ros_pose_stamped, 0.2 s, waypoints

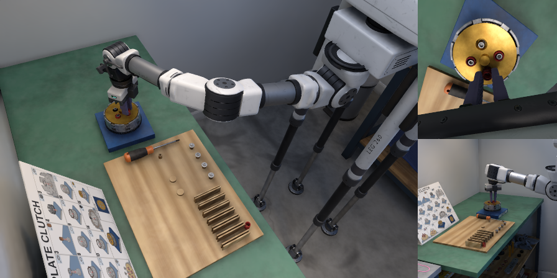R 752 -371 115, 0 0 -100, -74 -67 0, 16. Base. Camera 932 410 933, -35 -52 -78, -87 49 7
pose: {position: {x: 0.7523, y: -0.3705, z: 0.1150}, orientation: {x: -0.914, y: 0.407, z: -0.002, w: 0.001}}
gripper: {position: 0.0163}
base: {forward: 0.0000, left: 0.0000, turn_left: 0.000}

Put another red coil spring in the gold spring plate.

pose: {position: {x: 0.7523, y: -0.3706, z: 0.1097}, orientation: {x: -0.914, y: 0.407, z: -0.002, w: 0.000}}
gripper: {position: 0.0002}
base: {forward: -0.0001, left: 0.0002, turn_left: 0.000}
